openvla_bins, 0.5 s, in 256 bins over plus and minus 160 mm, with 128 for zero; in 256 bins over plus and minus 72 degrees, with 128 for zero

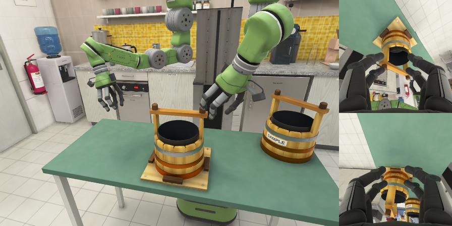R -245 -32 851, 30 93 22, 27 -30 91, 40, tips 19 -28 146, 18 28 147, -18 28 146, -18 -28 146. L 145 -13 583, -25 66 71, -84 21 -50, 50, tips 18 33 146, 18 -33 147, -18 -33 146, -18 33 146. Base. Camera 1370, -4 -90 -43

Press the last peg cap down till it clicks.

128 128 128 128 128 128 80 128 128 128 128 128 128 128 128 128 128 128 128 138 131 120 132 121 123 101 128 128 128 128 128 128 128 128 128 128 128 128 128 128 128
